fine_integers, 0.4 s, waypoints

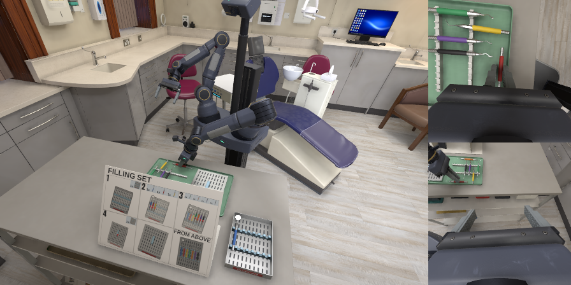R 297 -303 234, 74 20 -64, 38 -91 15, 110. L 493 16 28, 15 -38 -91, -93 -36 0, 14. Base. Camera 1024 601 758, -65 -47 -60, -61 79 5
29730,-30253,23402,-27426,-6454,-13260,11000,49269,1589,2783,23568,-16179,5102,1400,0,0,0

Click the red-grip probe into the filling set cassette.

29743,-30268,23388,-27420,-6455,-13275,11000,49451,1052,2198,23575,-16177,5098,1400,-8,-3,-3
